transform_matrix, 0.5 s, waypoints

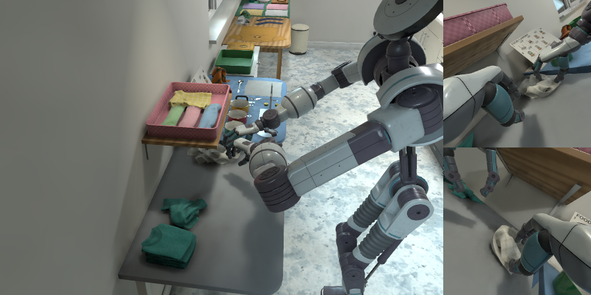R 656 -358 781, 46 19 -87, 80 33 50, 51, tips 22 26 153, 30 94 154, 5 101 154. L 617 -166 852, 34 -24 -91, -74 53 -41, 35, tips 21 -30 153, 30 -86 155, 6 -86 155. Base. Camera 456 1285 1892, 13 -82 -56, -99 -15 -1
right matrix: -0.381 0.801 0.462 0.656 0.925 0.333 0.186 -0.358 -0.005 0.498 -0.867 0.781; gripper: 0.051; thumb: 0.022 0.026 0.153; index: 0.030 0.094 0.154; middle: 0.005 0.101 0.154
left matrix: -0.578 -0.744 0.336 0.617 -0.816 0.528 -0.236 -0.166 -0.002 -0.411 -0.912 0.852; gripper: 0.035; thumb: 0.021 -0.030 0.153; index: 0.030 -0.086 0.155; middle: 0.006 -0.086 0.155
base: 0.000 0.000 0.000

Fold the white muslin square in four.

right matrix: -0.429 0.779 0.457 0.650 0.903 0.375 0.209 -0.358 -0.008 0.502 -0.865 0.777; gripper: 0.047; index: 0.030 0.090 0.154; middle: 0.006 0.097 0.154
